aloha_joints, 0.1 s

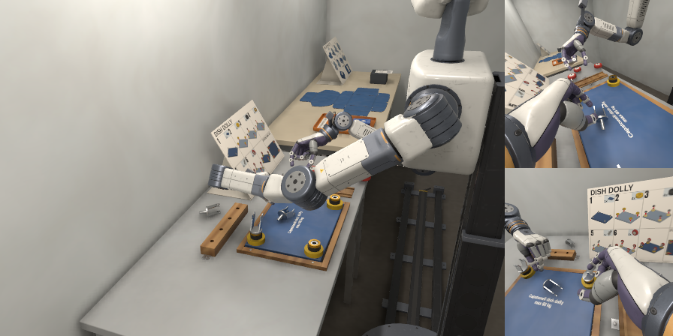R joints -4 15 3 120 45 -67 27, 481 -159 157, 7 69 -72, 99 -10 0, 29, tips 15 16 125, 15 77 125, 6 44 74, -10 40 66, -22 39 60. L joints 53 10 -50 42 102 -95 -73, 518 29 113, -50 -20 -84, 14 94 -31, 7, tips 15 -31 125, 16 -63 125, 6 -44 74, -10 -40 66, -21 -39 59. Torso joints 798. Base. Camera 88 1218 847, 35 -83 -44, -93 -37 -4
[0.922, 0.174, -0.871, 0.727, 1.787, -1.666, -1.277, 0.07, 0.015, -0.031, 0.125, 0.016, -0.063, 0.125, 0.006, -0.044, 0.074, -0.010, -0.040, 0.066, -0.021, -0.039, 0.059, -0.078, 0.255, 0.059, 2.088, 0.778, -1.172, 0.468, 0.31, 0.015, 0.016, 0.125, 0.015, 0.077, 0.125, 0.006, 0.044, 0.074, -0.010, 0.040, 0.066, -0.022, 0.039, 0.060, 0.798, 0.000, 0.000, 0.000]

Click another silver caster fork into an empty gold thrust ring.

[0.870, 0.305, -0.802, 0.964, 1.787, -1.460, -0.952, 0.07, 0.015, -0.031, 0.124, 0.016, -0.063, 0.125, 0.006, -0.044, 0.073, -0.010, -0.040, 0.066, -0.021, -0.040, 0.060, -0.140, 0.200, -0.132, 2.081, 0.513, -0.997, 0.644, 0.31, 0.015, 0.016, 0.125, 0.015, 0.078, 0.125, 0.006, 0.044, 0.074, -0.010, 0.040, 0.065, -0.021, 0.039, 0.060, 0.798, 0.000, 0.000, 0.000]
